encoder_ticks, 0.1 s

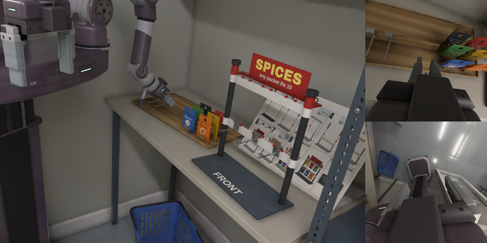R joints 0 -1 -5 140 1 46 0, 298 -185 419, 0 1 -100, 0 -100 -1, 94. L joints 85 39 67 84 -18 -55 0, 147 563 103, 31 65 -69, 92 -38 6, 22. Torso joints 861. Base. Camera 767 -573 601, -40 82 -41, 88 47 10
2047,2041,1989,3636,2056,2571,2044,94,3020,2487,2814,3005,1841,1417,2049,22,861,0,0,2048

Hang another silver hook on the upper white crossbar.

2046,2041,1989,3636,2054,2570,2046,94,3121,2548,2775,2939,1756,1458,2040,22,861,0,0,2048
